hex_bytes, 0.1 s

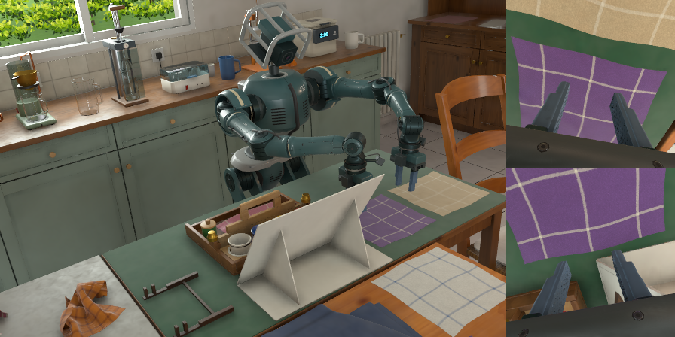R 257 805 1462, 3 100 1, 51 0 -86, 49. L 439 808 1579, -8 100 -4, 52 1 -85, 49. Base. Camera 901, -4 41 91, 100 9 0

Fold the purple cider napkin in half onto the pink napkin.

80680282C8008008008D180280682E8008008008E7800800800
